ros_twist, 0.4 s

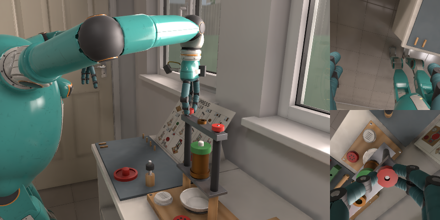R 409 -476 308, -1 0 -100, 83 56 -1, 20, tips 0 -18 145, 12 19 146, -12 21 146. L 358 235 287, 0 0 -100, 0 -100 0, 126, tips 0 75 145, 12 -74 147, -12 -74 147. Base. Camera -101 -1084 521, 55 79 -27, 82 -57 1

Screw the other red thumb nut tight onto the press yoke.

right_twist: {linear: {x: 0.007, y: 0.001, z: 0.002}, angular: {x: 0.00, y: 0.01, z: 0.57}}
right_gripper: {position: 0.028}
right_thumb: {thumb_x: 0.000, thumb_y: -0.047, thumb_z: 0.017}
right_index: {index_x: 0.000, index_y: 0.042, index_z: 0.012}
right_middle: {middle_x: 0.000, middle_y: 0.045, middle_z: 0.012}
left_twist: {linear: {x: 0.000, y: 0.000, z: 0.000}, angular: {x: 0.00, y: 0.00, z: 0.00}}
left_gripper: {position: 0.126}
left_thumb: {thumb_x: 0.000, thumb_y: 0.000, thumb_z: 0.000}
left_index: {index_x: 0.000, index_y: 0.000, index_z: 0.000}
left_middle: {middle_x: 0.000, middle_y: 0.000, middle_z: 0.000}
cmd_vel: {linear: {x: 0.000, y: 0.000}, angular: {z: 0.000}}
